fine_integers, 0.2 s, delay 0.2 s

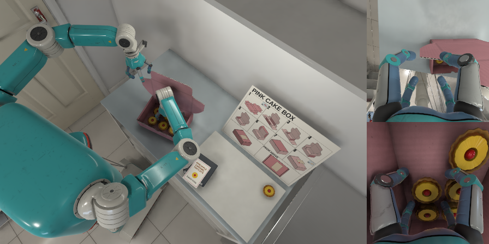R 496 -135 870, 0 0 -100, -76 65 0, 87, tips 0 -52 123, 48 0 123, 0 48 123, -48 0 123. L 532 24 1090, 0 -11 -99, 77 -63 7, 61, tips 0 37 123, 37 0 123, 0 -37 123, -37 0 123. Base. Camera 115 -464 1886, 36 22 -91, 53 -85 0
49589,-13460,87034,13053,-28556,47,8667,0,-5211,12310,4767,0,12287,0,4796,12274,-4807,0,12314,53152,2440,109018,27509,12946,-641,6113,0,3715,12271,3744,0,12331,0,-3738,12301,-3710,0,12327,0,0,0

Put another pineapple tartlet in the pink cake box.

49581,-14827,93932,13010,-28581,109,8448,0,-4974,12345,4810,0,12279,0,4881,12257,-4878,0,12314,53162,2437,109011,27510,12946,-644,6123,0,3692,12273,3754,0,12325,0,-3662,12329,-3673,0,12332,-6,-6,-1
